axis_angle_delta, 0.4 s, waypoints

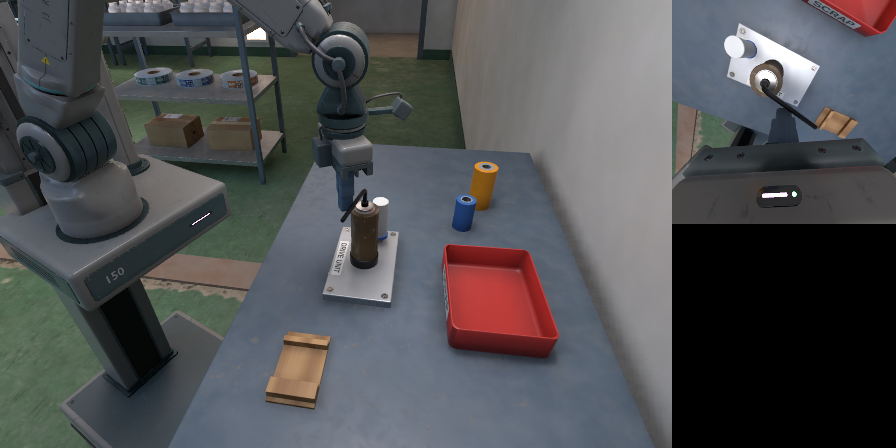R 505 174 172, 1 0 -100, 78 -62 1, 0. Camera 792 -283 523, -45 67 -59, 84 54 -3

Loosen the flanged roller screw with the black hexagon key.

position: 5.9 6.4 0.0; rotation: -0.95 0.27 -0.15 0.3; gripper: 0.0
